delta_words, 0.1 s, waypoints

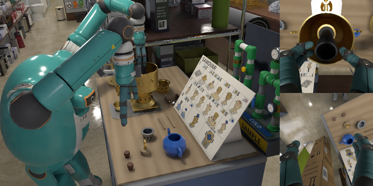R -62 412 703, 0 100 0, 13 0 99, 126, tips 0 -75 146, 12 74 147, -12 74 147. L -28 465 1227, 1 100 0, -17 0 99, 61, tips 0 40 145, 12 -39 147, -12 -38 147. Base. Camera 727, -3 46 89, 100 7 0

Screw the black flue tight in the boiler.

R right 0 tipaway 0 L down 1 ccw 2 close 10t500496500i500505500m500504500 B500500500
